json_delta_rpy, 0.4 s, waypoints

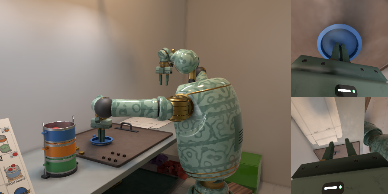R 464 -354 308, -1 0 -100, -100 -1 1, 36. L 573 203 23, -1 1 -100, 97 23 -1, 7. Base. Camera -311 1246 462, 50 -86 -14, -86 -50 1

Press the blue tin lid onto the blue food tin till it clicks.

{"right": {"position": {"x": -0.1, "y": -0.1, "z": 0.1}}, "left": {"position": {"x": -2.6, "y": 30.6, "z": 75.6}, "rotation": {"roll": -0.1, "pitch": -0.2, "yaw": 6.5}, "grip": 0.00}, "base": {"forward": 0.2, "left": 0.0, "turn_left": 0.0}}
